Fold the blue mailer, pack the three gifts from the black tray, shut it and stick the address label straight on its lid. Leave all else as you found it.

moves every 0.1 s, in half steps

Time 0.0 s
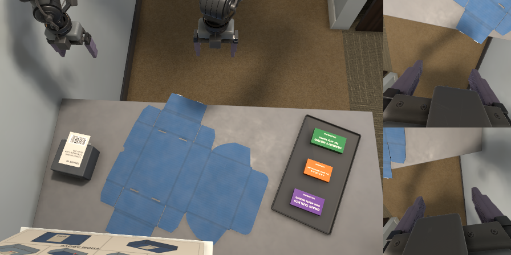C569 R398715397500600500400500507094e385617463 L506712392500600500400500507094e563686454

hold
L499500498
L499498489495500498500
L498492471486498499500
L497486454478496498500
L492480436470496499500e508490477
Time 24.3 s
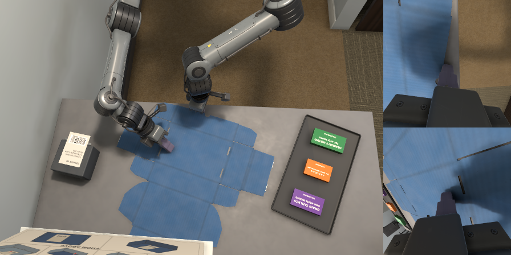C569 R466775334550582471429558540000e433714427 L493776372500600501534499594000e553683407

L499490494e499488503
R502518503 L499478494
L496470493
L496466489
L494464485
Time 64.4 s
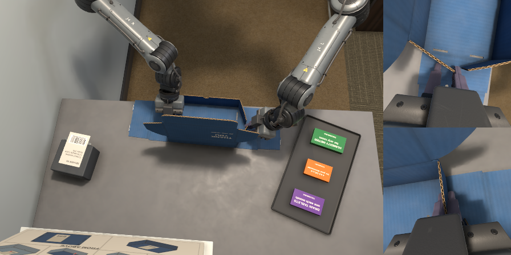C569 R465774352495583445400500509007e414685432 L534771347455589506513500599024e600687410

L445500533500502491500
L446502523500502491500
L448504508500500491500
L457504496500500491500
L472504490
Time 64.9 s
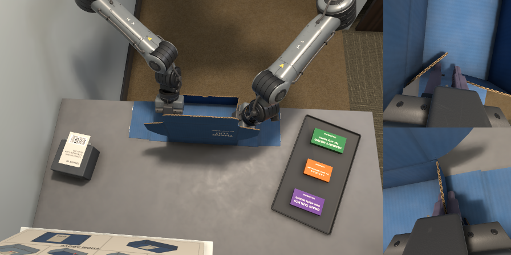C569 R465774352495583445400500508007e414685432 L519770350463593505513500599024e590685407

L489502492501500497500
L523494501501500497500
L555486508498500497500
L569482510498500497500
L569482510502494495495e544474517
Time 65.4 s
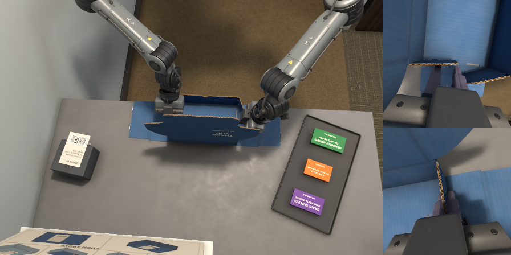C569 R465774352495583445400500508007e414685432 L530767351466594504512500599024e594683409

L570484507509468488500
L573484500514438481500
L572490499517424477500
L570496498517420477500
L567506497513418479495
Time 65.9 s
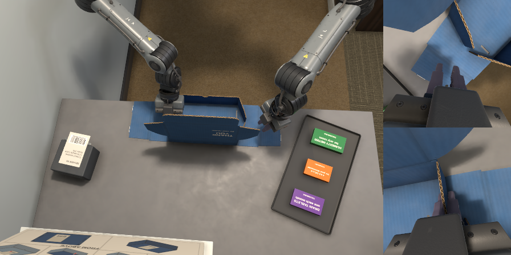C569 R465774352495583445400500508007e414685432 L547764350480598501458491590019e600680411

L564514496510420481500
L562520496509418483496e505502502
L557522496507420484500e501496502
L551522497506428485497e497502499
L543520499505440488500e496508497
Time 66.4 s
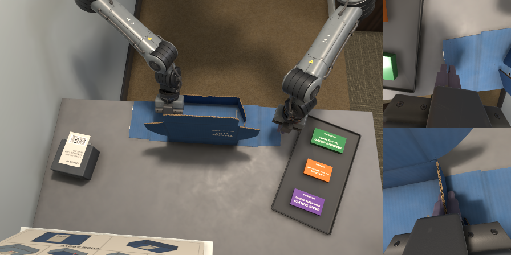C569 R465774352495583445400500508007e414685432 L563769348495600500407496537004e601681411

L530514500502456492497
L520510503502470495500
L511506503501486497500
Le498492501
hold
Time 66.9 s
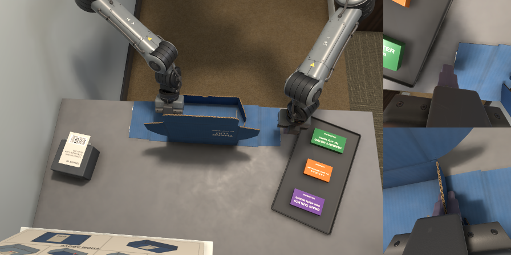C569 R465774352495583445400500508007e414685432 L568770348500600500401500513000e601682411

hold
L504500523500494500500
L506500540499488498500
L504518532
L499536514
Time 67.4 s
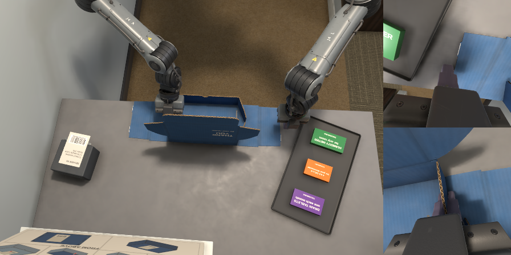C569 R465774352495583445400500508007e414685432 L569772353501600499400501508000e606682413

L494534506
L492522502
L490510503
L489504504
L485504506
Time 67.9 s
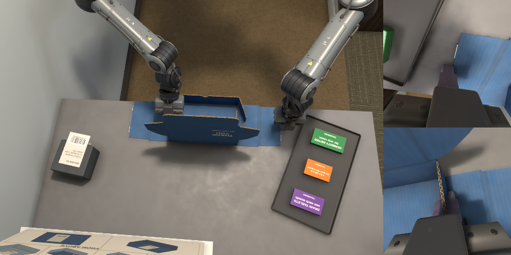C569 R465774352495583445400500508007e414685432 L566776353501600500400501508000e604684412

L487504505
L487498505501500502500
L487490505
L484480504
L482474505
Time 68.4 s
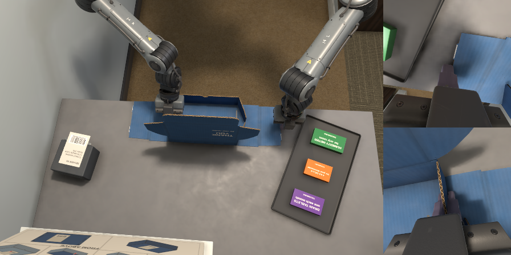C569 R465774352495583445400500508007e414685432 L566773353502600500400502507000e604684412

L478470505e492472502
L473468506e485464502
L469470506e484472500
L466474505
L463480504
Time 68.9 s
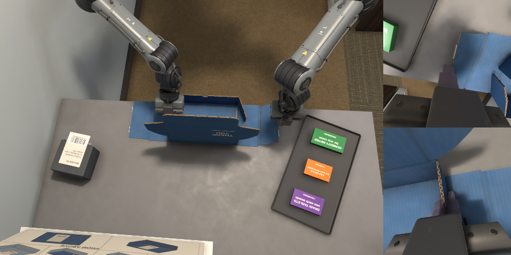C569 R465774352495583445400500508007e414685432 L562765354502600500400502508000e601676412

L469488506
L502510503
L537530500
L543538499
L530532501
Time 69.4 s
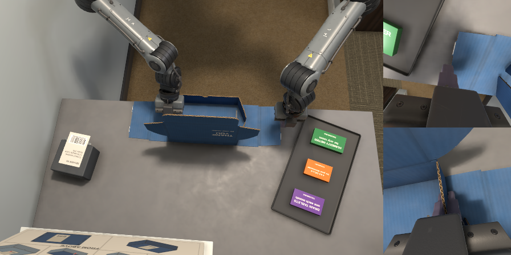C569 R465774352495583445400500509007e414685432 L566769353501600500400501508000e603678413

L515520503
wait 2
L502502503
hold
L502510503
L499522503
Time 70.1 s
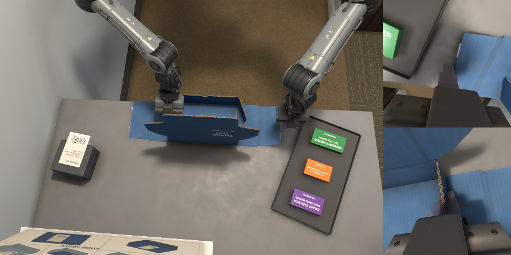C569 R465774352495583445400500509007e414685432 L568771353500600500400500508000e605680413

L497528504
L498522505
L497512504
L492504502
L489502504
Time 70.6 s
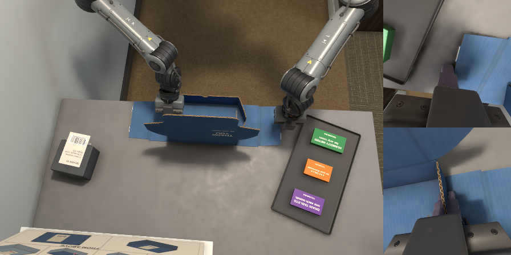C569 R465774352495583445400500509007e414685432 L566775353500600500400500508000e604682412

L491500505
L489496504
L487490505
L482482505e494484501
L478474505
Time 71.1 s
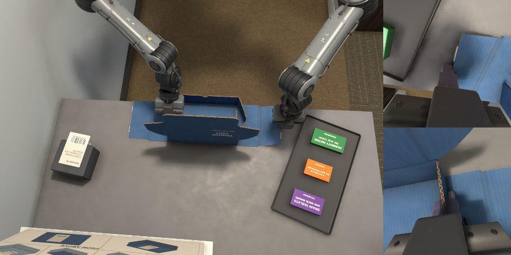C569 R465774352495583445400500509007e414685432 L565773353501600500400501508000e603681412

L472472507
L467472507
L464476506
L463480507
L460486506
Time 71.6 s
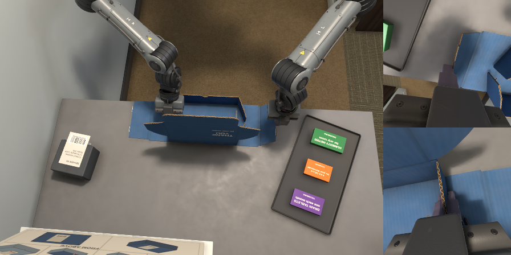C569 R465774352495583445400500509007e414685432 L559764354501600500400501508000e599676412

L458490507e477488495
L454494507e468480495
L448496508e462482494
L446504509
L452512508
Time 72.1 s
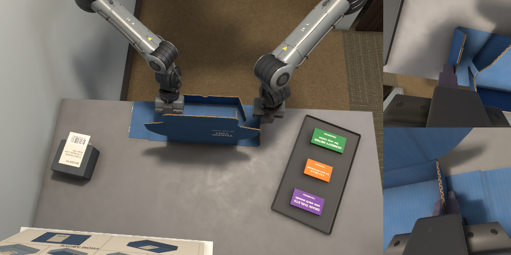C569 R465774352495583445400500509007e414685432 L546762355501600500400501508000e591673410

L461516508
L472516507
L496500505
L530472501
L549450493492500502540
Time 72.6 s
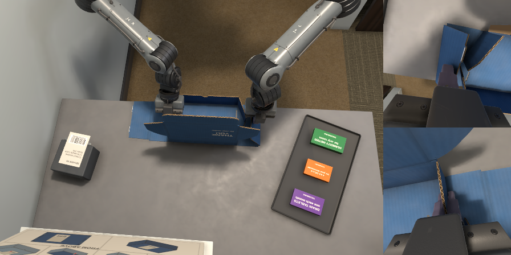C569 R465774352495583445400500509007e415685432 L543762355501600500400501508000e589673410

L547444485479500503540e565464530
L537456489471500502540
L525478500473500501540
L515496506480500502540
L506500506491500500540
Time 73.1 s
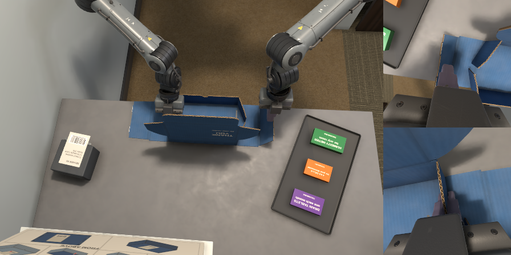C569 R465774352495583445400500508007e414685432 L551753353499598478400500508000e605668417

L502500503498500501540
L501502502500500500540
L502502503500500500538
hold
hold
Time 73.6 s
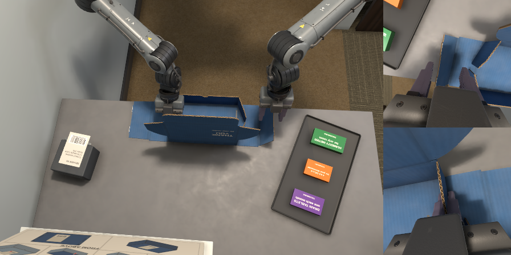C569 R465774352495583445400500508007e414685432 L551753353498597477400500508056e606668417

L501502502
hold
hold
hold
L502538503
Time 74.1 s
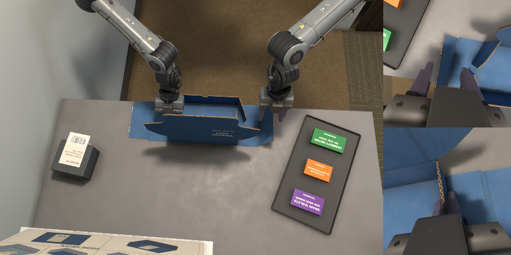C569 R465774352495583445400500508007e414685432 L551753353498597477400500508056e606668417

L500574504
L494590506e490540483
L484584504e480534481
L465560508
L448534508500500500500
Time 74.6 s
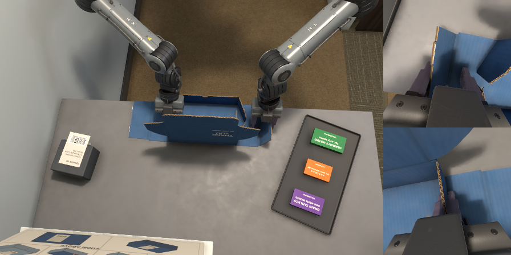C569 R465774352495583445400500508007e414685432 L546773354499597477400500508056e602677412

L449518508
L464508506
L478486505
L483468507
L479462507
